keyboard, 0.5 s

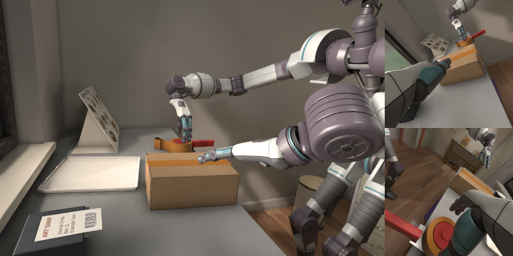R -24 308 1073, 0 100 0, 34 0 -94, 119, tips 22 -14 152, 30 130 153, 6 130 155. L 127 256 440, -11 99 13, 61 17 -77, 35, tips 72 -128 92, 38 -177 120, 6 -190 126. Base. Camera 1177, 2 25 97, 100 -7 0

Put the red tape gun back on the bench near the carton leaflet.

R> f47 s1 L> x1
